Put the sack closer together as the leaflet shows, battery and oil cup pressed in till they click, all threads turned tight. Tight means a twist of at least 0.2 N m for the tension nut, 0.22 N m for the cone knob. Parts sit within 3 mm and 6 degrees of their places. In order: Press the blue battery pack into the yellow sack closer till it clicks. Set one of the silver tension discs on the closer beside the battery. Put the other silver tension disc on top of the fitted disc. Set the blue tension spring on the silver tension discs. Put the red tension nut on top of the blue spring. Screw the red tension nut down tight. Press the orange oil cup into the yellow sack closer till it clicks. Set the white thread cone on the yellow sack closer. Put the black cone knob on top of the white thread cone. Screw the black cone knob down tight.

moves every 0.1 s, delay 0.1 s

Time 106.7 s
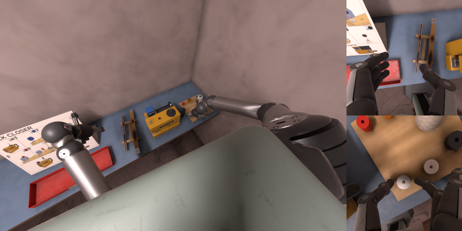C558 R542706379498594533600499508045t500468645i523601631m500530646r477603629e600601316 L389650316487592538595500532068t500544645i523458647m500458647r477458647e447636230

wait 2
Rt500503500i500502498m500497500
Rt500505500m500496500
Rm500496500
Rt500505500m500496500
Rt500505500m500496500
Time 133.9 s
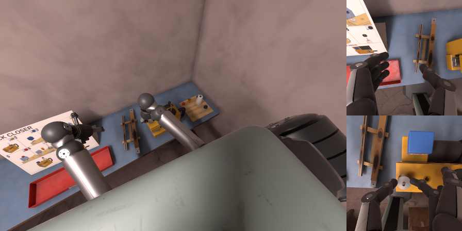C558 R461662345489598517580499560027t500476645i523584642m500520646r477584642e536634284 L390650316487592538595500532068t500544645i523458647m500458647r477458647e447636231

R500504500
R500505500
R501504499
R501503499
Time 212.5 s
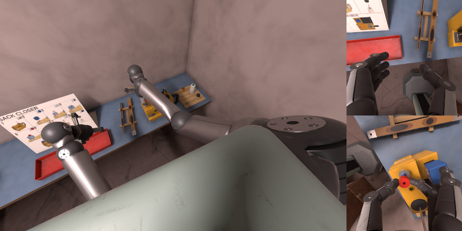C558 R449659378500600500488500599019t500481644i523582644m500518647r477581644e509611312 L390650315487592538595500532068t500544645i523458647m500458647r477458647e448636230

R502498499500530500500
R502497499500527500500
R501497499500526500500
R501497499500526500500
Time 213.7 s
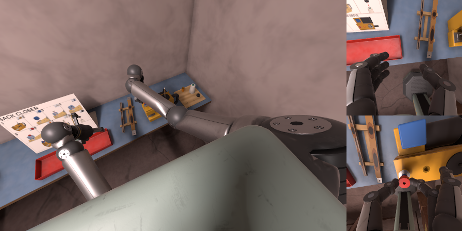C558 R449659378500600500593500537020t500481645i523582644m500518647r477581644e504605314 L390650315487592538595500532068t500544645i523458647m500458647r477458647e448636230

R501497499500525500500
R501498499500520500500
R501497499500513500500
R501497499500510500500
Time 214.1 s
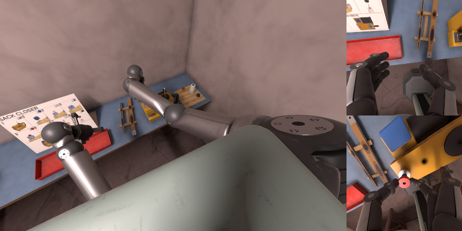C558 R449659378500600501600500502020t500480645i523582644m500518647r477581644e502603315 L390650316487592538595500532068t500544645i523458647m500458647r477458647e448636230

R501498499500509500500
R501497499500509500500
R501497499500509500500
R501497499500510501500
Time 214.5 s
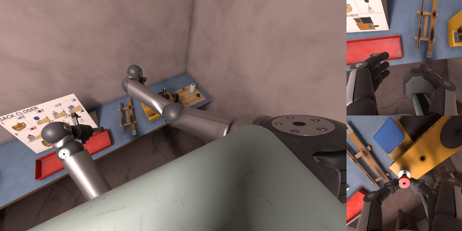C558 R449659378500600501599500488020t500480645i523582644m500518647r477581644e501601315 L390650316487592538595500532068t500544645i523458647m500458647r477458647e447636230

R501497498500510501500
R501497498500509500500
R501499498500498500500
hold
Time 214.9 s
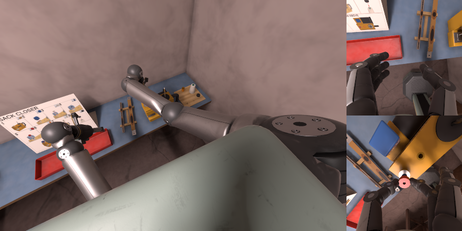C558 R449658378500600500597500475020t500480645i523582644m500518647r477581644e500600315 L390650315487592538595500532068t500544645i523458647m500458647r477458647e447636230

hold
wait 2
Lr500499500
Lt500505502i500491501m500495501r500491501
Lt500515503i500474500m500485502r500474500
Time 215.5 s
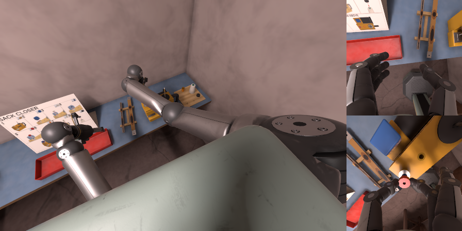C558 R449659378500600500598500480020t500480645i523582644m500518647r477581644e500601315 L390650316487592538595500532068t500544645i523458647m500458647r477458647e447636230

Lt500522502i500457493m500475501r500457493
Lt500524500i500455486m500474499r500452484
Li500469486r500471488
Lt500512497i500484490m500491498r500486491
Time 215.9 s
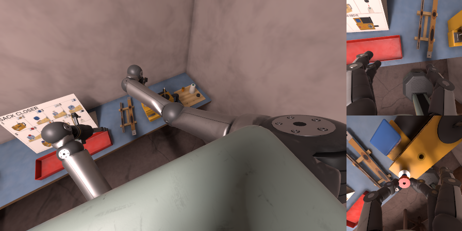C558 R449659378500600500598500480020t500480645i523582644m500518647r477581644e500601315 L390650316487592538595500532111t500563648i523418643m500435649r477417642e447636230

Li500490493m500497499r500491493
R501498499
Rt500513495m500477490r500499500 Li500495496
Rt500505499m500492498
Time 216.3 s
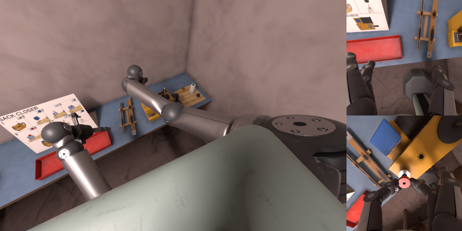C558 R449659378500600500598500480020t500480645i523582644m500518647r477581644e500601315 L390650316487592538595500532126t500574645i523399631m500426647r477399630e447636230

Rt500499500m500500501r500501500
Rm500501500r500501500
hold
R502499498t500499500m500500499
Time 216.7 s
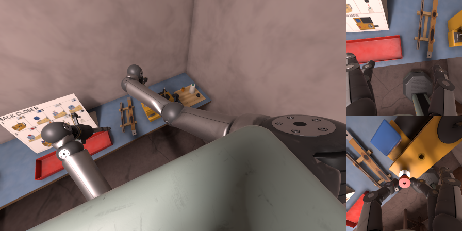C558 R449658378500600500598500480024t500479645i523582644m500520648r477581644e500601315 L390650316487592538595500532126t500575645i523398630m500426647r477398630e447636230

Rt500497500m500502499
Rt500492500i500507496m500506499r500507496
Ri500512493m500507499r500512493
Rt500496500i500515490m500505500r500512492
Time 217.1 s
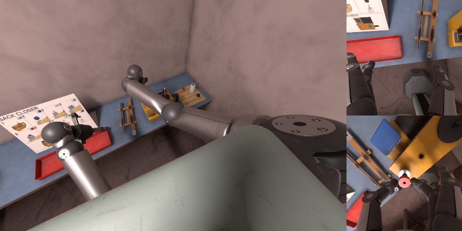C558 R449658378500600500598500479029t500476645i523583644m500522647r477582644e500601315 L390650316487592538595500532126t500575645i523399630m500426647r477398630e448636230

Ri500513490m500502500r500510493
Ri500508493
Ri500507494r500506496
Rr500505496
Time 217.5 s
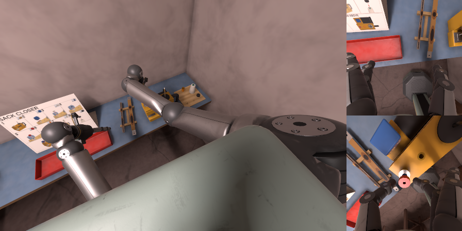C558 R449658378500600500598500479038t500472645i523595635m500527646r477593637e500601315 L390650316487592538595500532126t500575645i523399630m500426647r477398630e448636230

R502498499i500506495
Rr500506494
R501497499i500504496
R501492499i500502498
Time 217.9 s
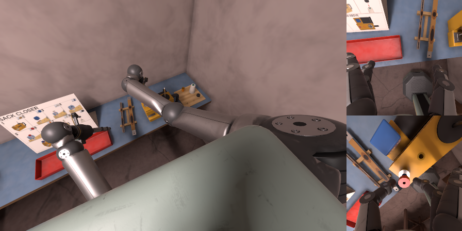C558 R449658378500600500598500479038t500472645i523600631m500527646r477598633e501601316 L390650316487592538595500532126t500575645i523399630m500426647r477398630e448636230

R502484499i500502498
R502472499501500501500r500501500e513501511
R502463498503500503500e521505514
R502461496504499504500i500503497e523508511
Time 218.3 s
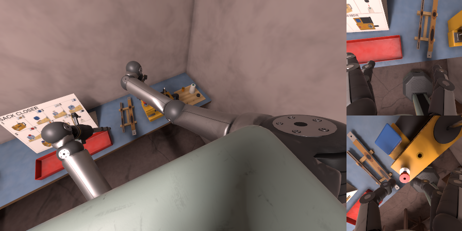C558 R449651378499600501598501479038t500472645i523600631m500527646r477603629e504601319 L390650316487592538595500532126t500575645i523399630m500426647r477398630e448636230

R501462496505499505500r500499500e520513502
R498470498505500505500e510511497
R494478503505500505500r500501499e499503497
R488484512507500506500r500502498
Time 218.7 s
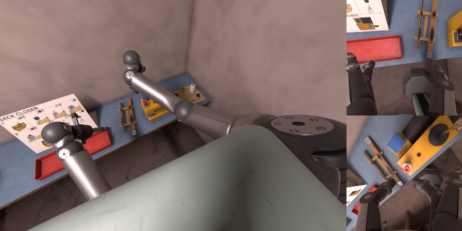C558 R448636378493599509598509481038t500472645i523600631m500527646r477600631e512606321 L390650316487592538595500532126t500575645i523399630m500426647r477398630e447636230

R485489518508501508500
R486495519508501508500r500504497
R489499517507500506500
R493503511506500505500r500503497
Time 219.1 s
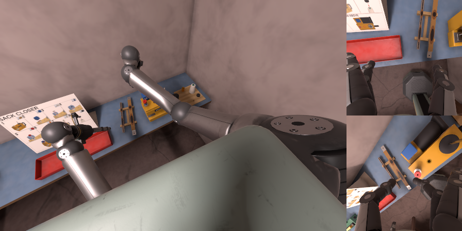C558 R442632385483597519596521481038t500472645i523600631m500527646r477600632e509605318 L390650316487592538595500532126t500575645i523399630m500426647r477398630e448636230

R496505506504500504500r500501499
R499504502502501502500
R500501500
R501500500501500500500
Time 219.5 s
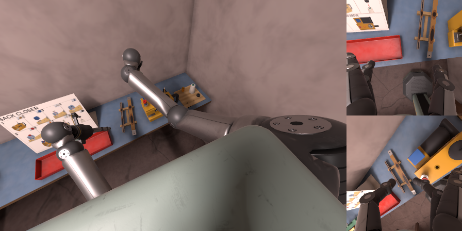C558 R439633389477594525595527482038t500472645i523600631m500527646r477603629e505606315 L390650316487592538595500532126t500575645i523399630m500426647r477398630e447636230

hold
hold
hold
B507500497
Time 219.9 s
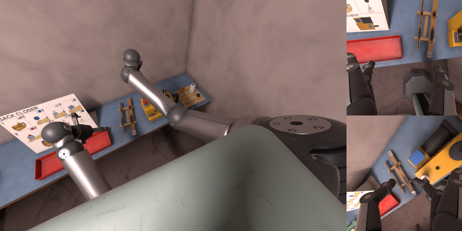C558 R439634389478594525595527483038t500472645i523600631m500527646r477603629e505606315 L390650316487592538595500532126t500575645i523399630m500426647r477398630e447636230

B518501492
B530502487
B538502483
B544502481
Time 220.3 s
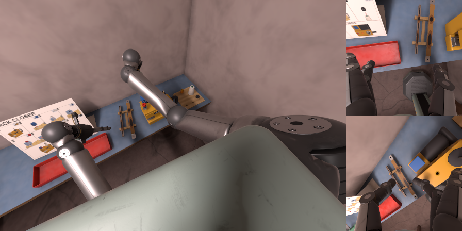C558 R438633390477594526595527483038t500472645i523600631m500527646r477603629e504606315 L389650317487592538595500532126t500575645i523399630m500426647r477398630e447637230

B546502480
B542501482
B534501485
B524501489
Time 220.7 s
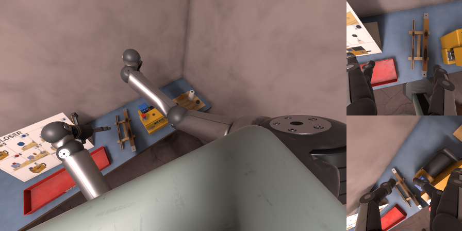C558 R439634388478594525595527483038t500472645i523600631m500527646r477603629e507606311 L390650315487592537595500532126t500575645i523399630m500426647r477398630e449636227

R504496495 B512501494
hold
hold
hold
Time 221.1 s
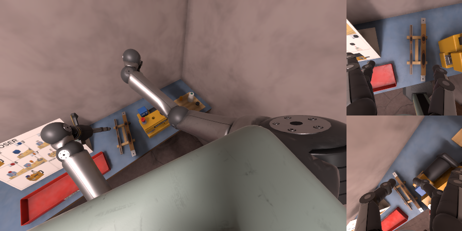C558 R439633388478594525595527483038t500472645i523600631m500527646r477603629e506606314 L390650315487592538595500532126t500575645i523399630m500426647r477398630e448636229

hold
hold
hold
hold
